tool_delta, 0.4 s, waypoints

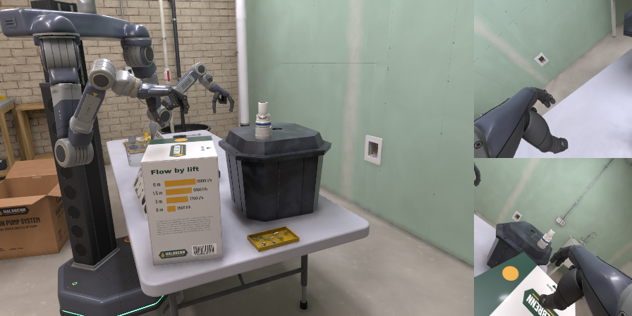R -207 173 1085, 38 91 18, 82 -42 38, 67, tips 15 6 125, 24 88 125, 7 87 125, -10 40 66, -21 39 59. L -85 265 1822, 0 100 0, -94 0 -35, 74, tips 15 -2 125, 23 -91 126, 7 -91 125, -10 -41 66, -21 -40 59. Base. Camera 1107, -1 28 96, 100 4 0

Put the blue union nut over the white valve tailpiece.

R501500500500500500501t501499499i500500501m499500500r500500500l500500500 L499500500500500500499t500500500i500500500m500500500l500500500 B474545562
